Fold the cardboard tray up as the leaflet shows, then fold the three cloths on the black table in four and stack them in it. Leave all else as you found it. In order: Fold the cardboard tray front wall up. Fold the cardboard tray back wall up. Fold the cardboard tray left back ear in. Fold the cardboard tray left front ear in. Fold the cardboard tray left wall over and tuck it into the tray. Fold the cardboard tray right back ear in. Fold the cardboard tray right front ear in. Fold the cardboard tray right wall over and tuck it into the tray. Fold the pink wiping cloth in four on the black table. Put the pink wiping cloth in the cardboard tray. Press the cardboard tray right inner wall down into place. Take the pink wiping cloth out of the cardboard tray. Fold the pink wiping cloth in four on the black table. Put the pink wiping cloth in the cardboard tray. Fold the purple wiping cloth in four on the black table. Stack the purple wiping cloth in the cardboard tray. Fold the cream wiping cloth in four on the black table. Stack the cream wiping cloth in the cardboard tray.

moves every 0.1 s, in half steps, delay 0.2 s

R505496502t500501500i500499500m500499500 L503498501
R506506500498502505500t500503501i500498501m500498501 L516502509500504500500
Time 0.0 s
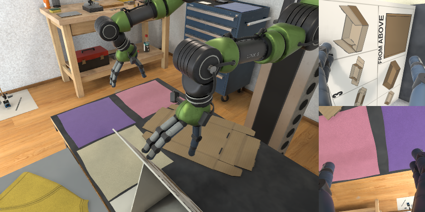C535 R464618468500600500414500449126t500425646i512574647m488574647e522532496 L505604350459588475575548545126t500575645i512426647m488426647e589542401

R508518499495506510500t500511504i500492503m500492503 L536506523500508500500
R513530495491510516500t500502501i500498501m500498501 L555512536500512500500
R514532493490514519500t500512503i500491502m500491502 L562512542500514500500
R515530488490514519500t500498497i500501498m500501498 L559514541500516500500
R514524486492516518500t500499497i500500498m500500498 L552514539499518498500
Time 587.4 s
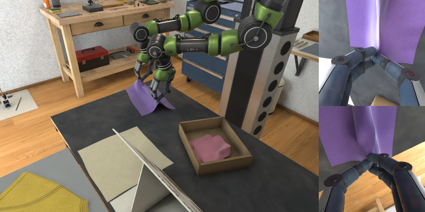C535 R474638508472595488413469461000t500491645i512501646m488500646e553563536 L494638463472595487587531539000t500510645i512499646m488500646e576560444

R506468500496514514500 L488468489496514512500
R508466497496516514500 L484466491496516514500
R509466497496516514500 L483464489496518514500
R509464497496518512500 L481466488496518514500
R509464497496518512500 L478466487494518513500
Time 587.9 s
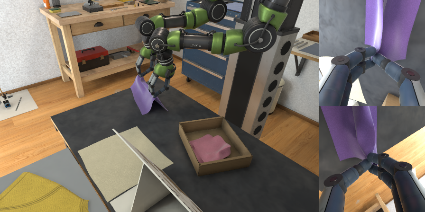C535 R474631508462591488413460471000t500491645i512501646m488500646e560562539 L491631461462592487587540529000t500510645i512499646m488500646e580561443

R509468497496518512500 L476468487494516513500
R509472495496516512500 L476470487496516512500
R508474493498518511500 L476472487498518511500
R508476493499520509500 L476476487499520509500
R510478492498520507500 L474478488498522507500
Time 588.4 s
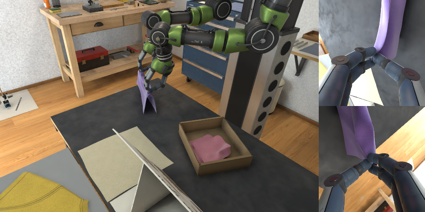C535 R476624507452587491414451483000t500491645i512501646m488499646e566560542 L486624458452587490586549517000t500510645i512499646m488500646e581561443

R510480492500520506500 L473480489500520506500
R509482490500520506500 L473480489500520506500
R509482488500522506500 L474482488500520506500
R511484488498522507500 L473484489498522507500
R511488488498520505500 L474488488498520505500
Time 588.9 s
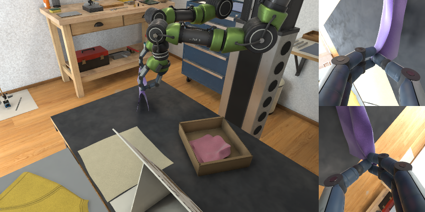C535 R477620505447585498415447496000t500491645i512501646m488499646e568560545 L479620456447585498585553504000t500510645i512499646m488500646e580561442

R508492493 L482492492499514504500
R505496496499506503500
L500498500
hold
R503498501500500500500
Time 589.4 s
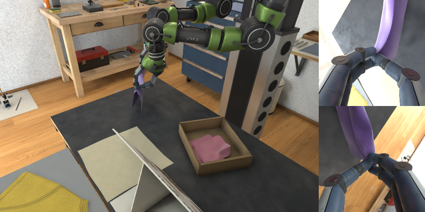C535 R478618504444583504417444506000t500491645i512501646m488499646e568559548 L475618454444583504583556494000t500510645i512499646m488500646e577560442

hold
hold
hold
hold
hold
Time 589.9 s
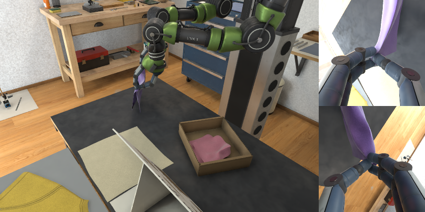C535 R478618504444583504417444506000t500491645i512501646m488499646e568559548 L475618454444583504583556494000t500510645i512499646m488500646e577560442

hold
hold
hold
hold
hold
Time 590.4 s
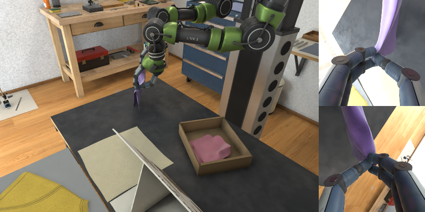C535 R478618504444583504417444506000t500491645i512501646m488499646e568559548 L475618454444583504583556494000t500510645i512499646m488500646e577560442

hold
hold
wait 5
R506510498501500502500 L506510500
R510520499501500504500 L511520500499500504500
R516526498502500506500 L517526500
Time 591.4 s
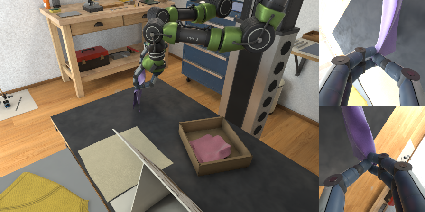C535 R478618504444583504417444506000t500491645i512501646m488499646e568559548 L475618454444583504583556494000t500510645i512499646m488500646e577560442

R519526500500500506500 L519526500500500506500
R521522499500500506500 L521522499500500506500
R523520498 L523520498
R525516498499500504500 L525516498501500504500
R527516499499500504500 L527514497501500504500
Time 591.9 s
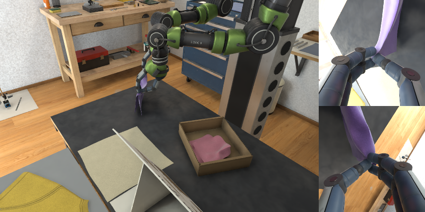C535 R481623503442581504419441506000t500491645i512501646m488499646e570558551 L477623454442581503581558494000t500510645i512499646m488500646e581561441

R529514498 L529514498501500504500
R529514498501500504500 L529514498499500504500
R531516497 L532518499
R529518498 L529518498
R531520497 L531520497
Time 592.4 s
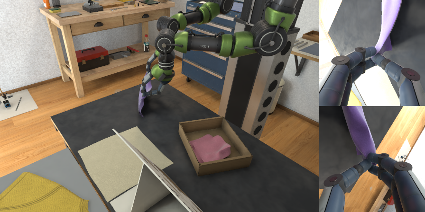C535 R486627503439579504421439506000t500491645i512501646m488499646e571557556 L483626454440580504579561494000t500510645i512499646m488500646e588563440

R531522497 L529520498
R531524497 L531524497
R531524497 L531524497
R531524497 L531524497
R531524497499500498500 L533526497
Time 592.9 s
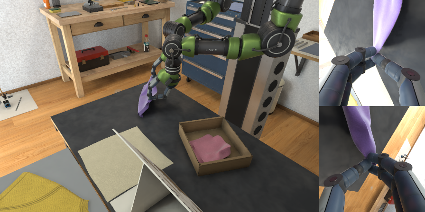C535 R492631502439579505421438505000t500491645i512501646m488499646e571555561 L489631453439579504579561494000t500510645i512499646m488500646e593563440

R532526499 L531526497
R532528499 L531528497501500497500
R531528497499500498500 L531528497
R529528498 L529526498
R527526497499500496500 L527526499499500498500
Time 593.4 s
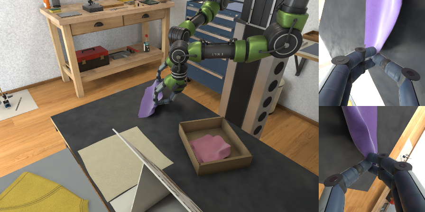C535 R498637502439579505421439505000t500491645i512501646m488499646e569555565 L495637453439579504579561494000t500510645i512499646m488500646e599564439

R527526499 L527526499499500496500
R527524497499500496500 L527524497
R525524499499500496500 L525524498501500496500
R523522498499500496500 L525522498
R523520498500500494500 L523522498501500496500
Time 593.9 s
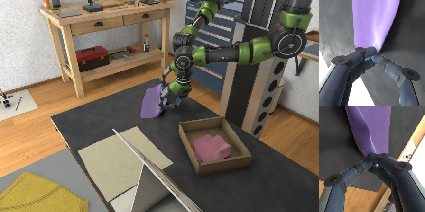C535 R504643502441580505420441506000t500491645i512501646m488499646e566554567 L501643452441581503580559494000t500510645i512499646m488500646e602564438

R521518499500500494500 L523518498498500494500
R520516497499500492500 L518516498499500492500
R518514498499500492500 L518514498499500492500
R516512498499500492500 L516512498499500492500
R511508500 L513508500
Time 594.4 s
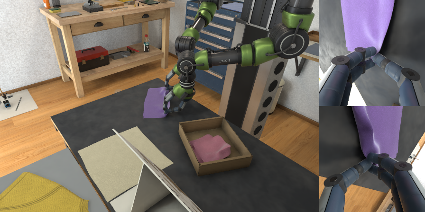C535 R509647501444583504417444506000t500491645i512501646m488499646e564555568 L506647452444583503583556494000t500510645i512499646m488500646e603564438

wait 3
Lt500482491i500513493
Rt500514493i500492495m500492495 Lt500487494i500508496m500509495
Rt500505498i500502499m500503499 Lt500495498i500498499m500498498
Rt500498500i500508500m500510500 Lt500501500i500492500m500490500
Rt500497501i500509501m500511501 Lt500502501i500491500m500490500
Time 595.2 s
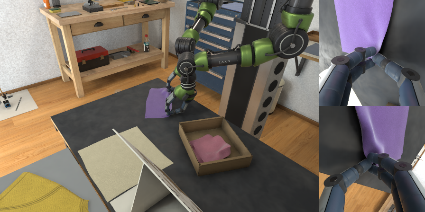C535 R511649501447585504415447506000t500491645i512501646m488499646e563555568 L508649452447585503585553494000t500510645i512499646m488500646e603564438

Ri500508501m500509500 Lt500504502i500492501m500491501
Rt500495501i500507501m500507501 Lt500505501i500493501m500493501
R502498499i500504500m500504500 Lm500496500
R504498499t500496500i500504500m500504500 L504498499t500504500i500497500m500497500
R506498500t500497500i500503500m500503500 L506498500t500504500i500497500m500497500
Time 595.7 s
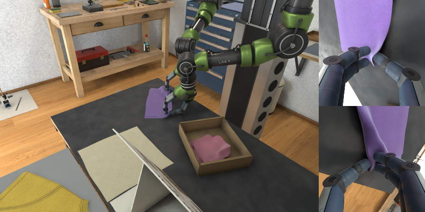C535 R511649501447585504415447506007t500488645i512512647m488512646e563555568 L508649452447585503585553494007t500512646i512489646m488488647e603564438

R506496500t500496500i500504500m500504500 L506496500t500504500i500496500m500496500
R506494500t500496500i500504500m500504500 L506496500t500504500i500495500m500495500
R506492500 L506492500
R506488500501502496500t500498500 L506488500501502496500m500498500
R506482500499504490500 L504480499499504492500
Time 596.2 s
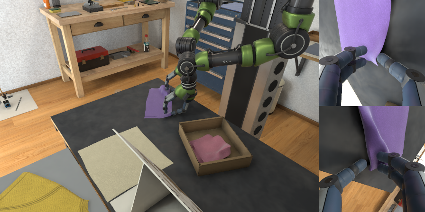C535 R512649501447585504415447506018t500482646i512517647m488517647e563555568 L508648452447585503585553494018t500518646i512483647m488483647e604563438

R504474499498504488500 L502472499500506487500
R504468499497506486500 L502466499499506485500
R502468499500506487500 L502466499499506485500
R500468500500508487500t500499500i500501500m500501500 L503470501497508486500t500501500m500499500
R496474499500518487500 L501478504494516489500
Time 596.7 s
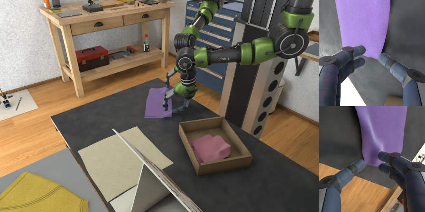C535 R513644501453588504412452509021t500480646i512519647m488519647e566554568 L509644452453588504588548491022t500520646i512481647m488481647e603564438

R492478501499530490500t500498500i500502500m500502500 L500486506491526493500i500499500
R482482502499538490500t500499500 L500492511489534493500
R475484507499540492500t500498500i500502500m500502500 L497494516489538493500t500501500m500499500
R465486508499542490500t500499500 L495492521489538493500
R458486508499542492500t500498500i500502500m500502500 L492492526487538494500t500501500i500499500m500499500
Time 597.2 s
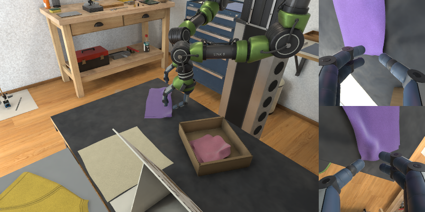C535 R512639501462592510411460523025t500478646i512520647m488520647e569555564 L510640453460592506589540477023t500521646i512480647m488480647e599564439

R454488508500542489500 L491494529487538494500
R451488507501542491500i500502500m500502500 L490496531487538494500t500501500i500499500m500499500
R450490503499542492500t500499500 L490496531489538493500i500499500
R451490498499542492500t500499500 L492496531489538493500t500501500i500499500m500499500
R453492493499542492500t500499500i500501500m500501500 L493496528489538493500
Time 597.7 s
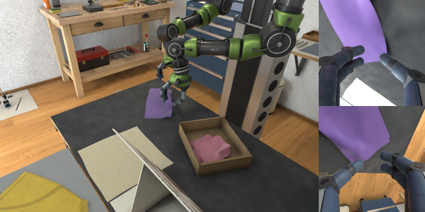C535 R503636503474594520420467550029t500476646i512522647m488522647e569558553 L508639458467594508580533449025t500522646i512479647m488479647e594563440

R456492490499540490500t500498500i500502500m500502500 L495498527487538494500t500501500i500499500m500499500
R461494486499540490500 L494500525489536493500
R464494481497540491500t500498500i500502500m500502500 L495500523492536494500t500501500i500499500m500499500
R464496477497538492500 L497502520494538494500
R463496475495538493500t500498500i500502500m500502500 L497502522494538494500t500501500i500499500m500499500
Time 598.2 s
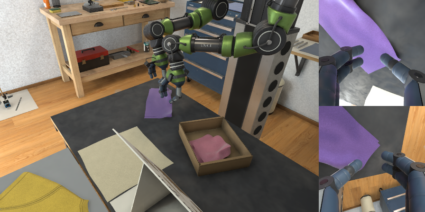C535 R493635502488596525437473573033t500474646i512525647m488525647e562561544 L506638464474596508563523426028t500523646i512478647m488478647e588563443

R463496473495538493500 L497504522493538492500
R462494471495538493500t500498500i500502500m500502500 L499506522493538492500i500499500m500499500
R459494468495538493500 L499506522493538492500
R460496465495538491500t500498500i500502500m500502500 L499508520493538492500t500501500i500499500m500499500
R459498462495538491500 L499510520491538493500
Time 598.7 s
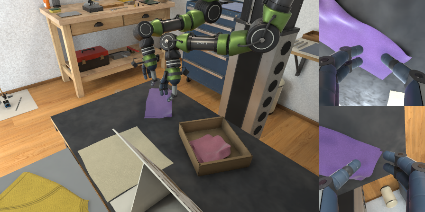C535 R485634496501597524459478589038t500472646i512527647m488527647e553563538 L505639469483598510541516410030t500524646i512477647m488477647e585562446

R458496460495538491500t500498500i500502500m500502500 L499512520493538492500i500499500m500499500
R457496456495538493500 L499512520494536494500
R458496453495538493500t500498500i500502500m500502500 L501512521494536494500t500501500i500499500m500499500
R459498451495540493500 L501514521494538494500
R463498450495536493500 L500514519494536494500
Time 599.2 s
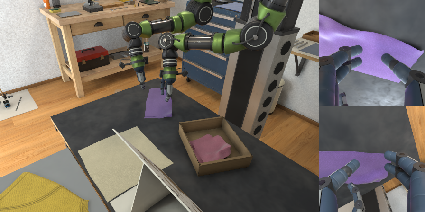C535 R476634488514597519485483597042t500470646i512529647m488529647e542564532 L504642473491599508515509402032t500525646i512476647m488476647e581561449

R475498464496526495500 L500510513494526496500
hold
R498498494 L503500501
hold
hold
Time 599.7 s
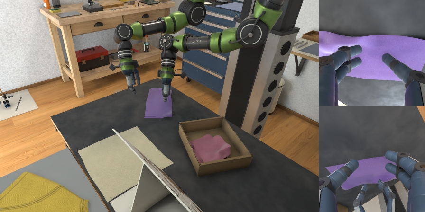C535 R468634479522597512507486599045t500468646i512530647m488530647e534563528 L504644476497600505493504400034t500526646i512475647m488475647e579560451

hold
hold
L502504499
L500508500
L501512502
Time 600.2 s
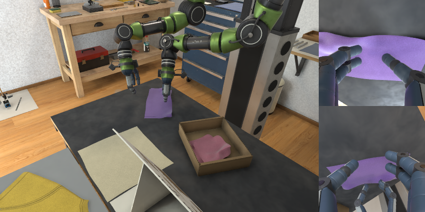C535 R468634479522597512507486599045t500468646i512530647m488530647e534563528 L504644476497600505493504400034t500526646i512475647m488475647e579560451

L501514502498500501500
L503516501
L502514499
L502514499497500499500
L500512500
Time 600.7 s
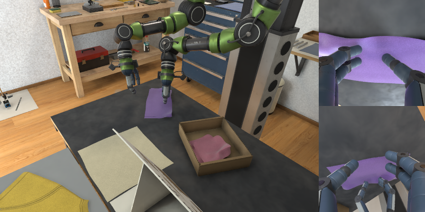C535 R468634479522597512507486599045t500468646i512530647m488530647e534563528 L504647477497600504493504400034t500526646i512475647m488475647e577560452

L500510500
hold
hold
hold
hold
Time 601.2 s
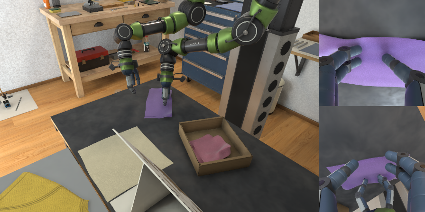C535 R468634479522597512507486599045t500468646i512530647m488530647e534563528 L504650477497600503493503400034t500526646i512475647m488475647e575559453

Lt500502500i500498500m500498500
L503502501
L503506501
L503508501
L502508499t500502500i500498500m500498500
L502510499
Lt500503500
L502508499t500503500i500498500
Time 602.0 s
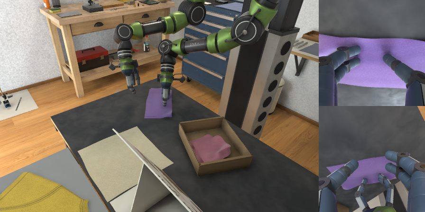C535 R468634479522597512507486599045t500468646i512530647m488530647e534563528 L504651477497600503493502400038t500528646i512473647m488473647e575558454

L504506499t500505500i500496500m500498500
Li500495500m500497499
Lt500505500
Lt500506501i500495501m500497500
Lt500499501i500502501m500504500
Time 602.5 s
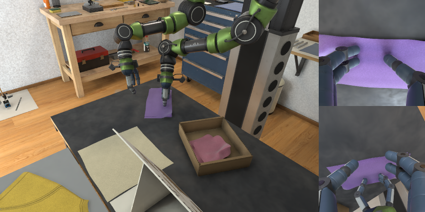C535 R468634479522597512507486599045t500468646i512530647m488530647e534563528 L504651477497600503493502400040t500529645i512472646m488471646e574558454

L504506499t500497501i500503500m500504500
Li500504500m500504500
Lt500496500i500504500m500504500
Li500504500m500504500
Lt500496500i500504500m500504500
Li500504500m500504500
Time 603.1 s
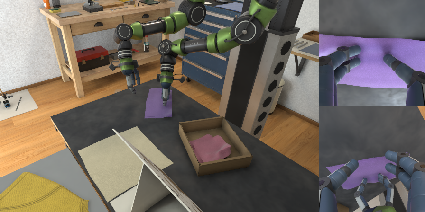C535 R468634479522597512507486599045t500468646i512530647m488530647e534563528 L504651477497600502493502400037t500528645i512474646m488474646e574558454

Lm500504500
L504506501t500496501i500504501m500504501
Lt500501501m500504501
Li500504500m500505500
Lt500501500i500505500m500506500
L504506499i500505500m500506500
Li500504500m500506500
Li500504500m500506499
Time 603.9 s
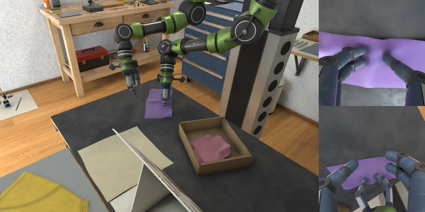C535 R468634479522597512507486599045t500468646i512530647m488530647e534563528 L504651477497600502493502400027t500527645i512482646m488484647e574558454

L504508499i500504500m500506499
Li500504500m500505500
L504506499i500504500m500505500
Li500504500m500505500
Li500504500m500505500
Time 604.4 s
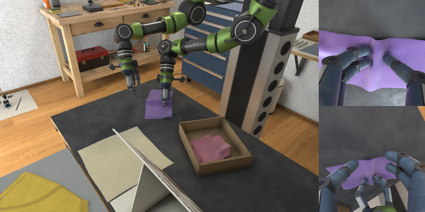C535 R468634479522597512507486599045t500468646i512530647m488530647e534563528 L504651477497600502493502400020t500527645i512488646m488492646e574558454

Li500504500m500505500
L504508499i500504501m500505500
Li500504501
Li500504500
Li500504500
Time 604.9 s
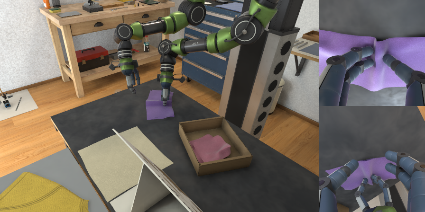C535 R468634479522597512507486599045t500468646i512530647m488530647e534563528 L504651477497600502493502400014t500527645i512494646m488498647e574558454

L503506497t500497500i500501500m500503499
Lt500493499i500502499m500505498
Lt500491498i500504498m500507497
hold
L504506501t500493498
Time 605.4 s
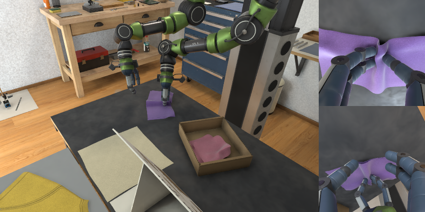C535 R468634479522597512507486599045t500468646i512530647m488530647e534563528 L504651477497600502493502400008t500526645i512499646m488501646e574558454

hold
L504506501
hold
L504508501
hold
L504506501
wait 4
R506496500 Lt500489497i500505497m500508496
R512494498498500501500 Lt500482494i500510494m500513493
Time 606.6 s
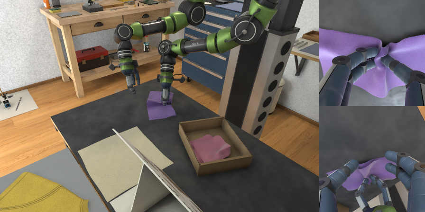C535 R468634479522597512507486599045t500468646i512530647m488530647e534563528 L504651477497600502493502400005t500524644i512502645m488502645e574558454

R516492498 Lt500483494i500510494
R516492497t500499500i500501500m500501500 L504502499i500510495
R516492497498500501500 L504498499503500503500
R516492497496500499500 L503492497504500505500m500511494
R516492497 L504484492505500507500
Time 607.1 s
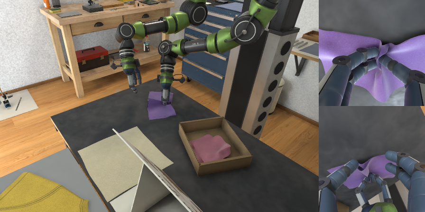C535 R470632479522597511507487599046t500468646i512531647m488531647e536563529 L504651477497600502493502400000t500520643i512503644m488505644e574558454

R516490497t500499500i500501500m500501500 L503478490
R516492497498500501500 L504476492503498508500i500511494
R516492497496500501500 L502476495503498508500
R516492498 L503474497501500510500
R516492498i500501500m500501500 L503472497501500508500
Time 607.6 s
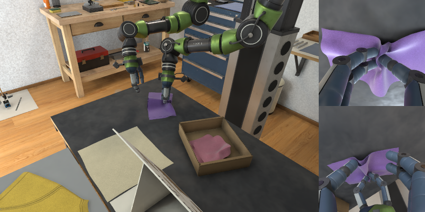C535 R473631478522597509507489599048t500467646i512532647m488532647e538563530 L504648476493600505493504400000t500520643i512502644m488505644e579560451

R516492497498500501500 L503470497501500508500
R516492497t500499500 L503468497503500508500
R516492497496500499500 L504468499503500509500
R516492497 L502468499503500509500
L504478499
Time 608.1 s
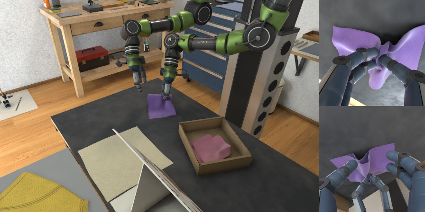C535 R476629477521597507507491599049t500467646i512532647m488532647e541563532 L504641475486599506493505400000t500520643i512502644m488505644e584562448

L502486499
hold
hold
hold
hold
hold
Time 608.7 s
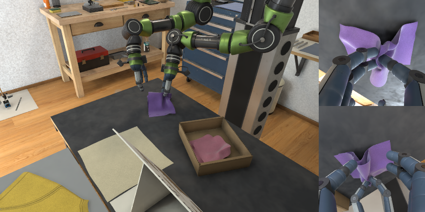C535 R478629477522597506507493599049t500466646i512532647m488532647e543564532 L504638475483598507493506400000t500520643i512502644m488505644e587562446

R511500494t500499500i500501500m500501500
R519504487499500498500m500502500 L504500499499500503500
R525508481 L504502499
R525510481497500497500t500499500i500502500 L504502499499500504500
R524510483
R522512486t500499500m500501500 L504500499501498504500
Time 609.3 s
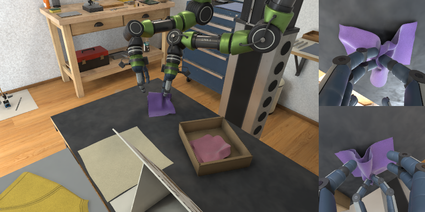C535 R480630475522597505507493600051t500465646i512533647m488534647e543564532 L504638475482598507493506400000t500520643i512502644m488505644e588562446

R519514489499500498500t500499500
R516514492499500496500 L504500501501500504500
R513516493
R511518496497500499500 L502500499499500504500
R511520496 L502500499
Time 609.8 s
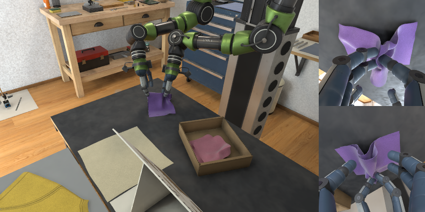C535 R484633472524597504507494600053t500464646i512535647m488535647e544564533 L504638475480598507493506400000t500520643i512502644m488505644e589562445

R512522498
R510524499498500501500 L504500501501500502500
R508526499i500499500m500499500
R508528499
R506528500498502501500
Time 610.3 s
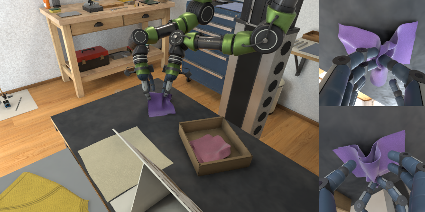C535 R486637471525597503507495600053t500464646i512535647m488535647e544564533 L504638475478597507493506400000t500520643i512502644m488505644e590563445

R504520501
hold
R503502501
hold
hold
